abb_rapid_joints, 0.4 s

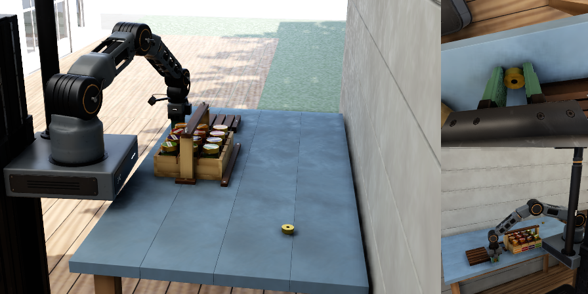R joints -71 64 64 0 52 -104, 246 554 814, 0 0 -100, 7 100 0, 27. Torso joints 513. Base. Camera 562 -1474 1492, -8 94 -34, 100 8 1
MoveAbsJ [-71.4,64.0,64.1,0.0,51.8,-104.5], vmax, fine, tool0;
g_MoveTo 27.4;
Set_torso [512.6];
Set_base [0.0,0.0,0.0];

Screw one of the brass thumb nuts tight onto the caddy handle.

MoveAbsJ [-70.7,55.5,70.7,0.0,53.6,-106.0], vmax, fine, tool0;
g_MoveTo 21.4;
